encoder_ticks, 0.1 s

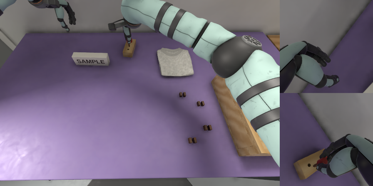R joints 97 21 -61 60 77 -82 69, 679 51 81, 0 0 -100, 97 26 0, 8, tips 13 28 104, 18 50 105, 3 48 104. L joints 85 64 -51 79 96 -82 48, 682 274 144, 0 0 -100, -99 17 0, 32, tips 13 -18 104, 17 -62 105, 3 -62 105. Torso joints 159. Base. Head 0 45. Camera 196 2 435, 52 0 -86, 0 -100 0
3149,2283,1351,2726,2920,1116,2829,8,13,28,104,18,50,105,3,48,104,3015,2774,1469,2948,3135,1112,2594,32,13,-18,104,17,-62,105,3,-62,105,159,0,0,2048,2048,2560

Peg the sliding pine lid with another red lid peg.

3153,2328,1341,2778,2948,1104,2844,0,14,40,100,17,42,102,3,45,103,3027,2744,1458,2936,3118,1110,2614,26,13,-24,103,17,-57,105,3,-60,104,159,0,0,2048,2049,2560
